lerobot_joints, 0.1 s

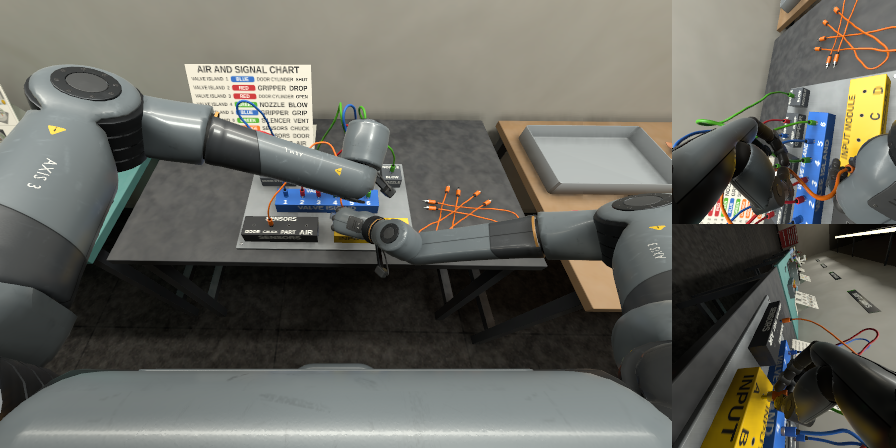R joints 55 52 -102 99 -43 -27 74, 524 -28 92, 65 -2 -76, 21 96 16, 4, tips 15 36 122, 24 56 124, 6 59 126, -13 50 121. L joints 87 32 -99 101 48 -71 60, 569 -26 215, 9 46 -88, -84 51 18, 0, tips 18 -38 108, 24 -52 109, 6 -45 63, -14 -43 56. Torso joints 773. Base. Head 0 57. Camera 118 0 714, 54 0 -84, 0 -100 0
{"right_j1.pos": 55.1, "right_j2.pos": 52.1, "right_j3.pos": -102.1, "right_j4.pos": 99.0, "right_j5.pos": -42.7, "right_j6.pos": -26.7, "right_j7.pos": 73.5, "right_grip.pos": 5, "right_thumb_x.pos": 14.5, "right_thumb_y.pos": 36.4, "right_thumb_z.pos": 122.3, "right_index_x.pos": 24.3, "right_index_y.pos": 55.5, "right_index_z.pos": 124.3, "right_middle_x.pos": 5.6, "right_middle_y.pos": 59.1, "right_middle_z.pos": 126.0, "right_ring_x.pos": -12.8, "right_ring_y.pos": 49.8, "right_ring_z.pos": 120.5, "left_j1.pos": 86.6, "left_j2.pos": 32.1, "left_j3.pos": -98.5, "left_j4.pos": 101.2, "left_j5.pos": 47.8, "left_j6.pos": -71.0, "left_j7.pos": 59.8, "left_grip.pos": 0, "left_thumb_x.pos": 17.8, "left_thumb_y.pos": -37.7, "left_thumb_z.pos": 108.0, "left_index_x.pos": 24.4, "left_index_y.pos": -52.2, "left_index_z.pos": 109.1, "left_middle_x.pos": 5.6, "left_middle_y.pos": -45.0, "left_middle_z.pos": 63.0, "left_ring_x.pos": -13.5, "left_ring_y.pos": -42.6, "left_ring_z.pos": 56.2, "t1.pos": 773.0, "forward.pos": 0.0, "left.pos": 0.0, "turn_left.pos": 0.0, "pan.pos": 0.0, "tilt.pos": 57.3}

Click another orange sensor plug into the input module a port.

{"right_j1.pos": 54.9, "right_j2.pos": 51.4, "right_j3.pos": -101.7, "right_j4.pos": 97.7, "right_j5.pos": -42.9, "right_j6.pos": -26.1, "right_j7.pos": 73.9, "right_grip.pos": 0, "right_thumb_x.pos": 21.5, "right_thumb_y.pos": 71.4, "right_thumb_z.pos": 104.3, "right_index_x.pos": 22.3, "right_index_y.pos": 34.5, "right_index_z.pos": 114.3, "right_middle_x.pos": 5.6, "right_middle_y.pos": 42.1, "right_middle_z.pos": 118.0, "right_ring_x.pos": -13.0, "right_ring_y.pos": 49.5, "right_ring_z.pos": 120.5, "left_j1.pos": 86.5, "left_j2.pos": 32.0, "left_j3.pos": -98.6, "left_j4.pos": 100.9, "left_j5.pos": 47.8, "left_j6.pos": -70.8, "left_j7.pos": 59.7, "left_grip.pos": 1, "left_thumb_x.pos": 17.7, "left_thumb_y.pos": -44.3, "left_thumb_z.pos": 105.0, "left_index_x.pos": 23.6, "left_index_y.pos": -47.0, "left_index_z.pos": 105.8, "left_middle_x.pos": 5.6, "left_middle_y.pos": -45.1, "left_middle_z.pos": 62.9, "left_ring_x.pos": -13.4, "left_ring_y.pos": -42.6, "left_ring_z.pos": 56.2, "t1.pos": 772.7, "forward.pos": 0.0, "left.pos": 0.0, "turn_left.pos": 0.0, "pan.pos": 0.0, "tilt.pos": 57.2}
